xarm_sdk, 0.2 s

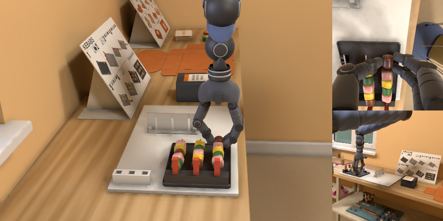R 521 108 64, 0 1 -100, -96 -27 0, 22, tips 0 -23 176, 15 21 178, -15 21 178. Base. Camera 147 1182 651, 41 -82 -40, -90 -43 -4
arm.set_servo_cartesian([520.9, 107.9, 63.6, -179.8, 0.3, -74.4])
arm.set_gripper_position(120)
arm.move_thumb(0.0, -22.6, 176.1)
arm.move_index(15.2, 21.4, 177.6)
arm.move_middle(-15.2, 21.5, 177.9)
base.move(0.0, 0.0, 0.0)

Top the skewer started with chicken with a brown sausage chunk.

arm.set_servo_cartesian([520.9, 109.8, 63.7, -179.8, 0.3, -74.4])
arm.set_gripper_position(39)
arm.move_thumb(0.0, -9.8, 171.6)
arm.move_index(15.2, 11.6, 174.2)
arm.move_middle(-15.2, 10.7, 174.3)
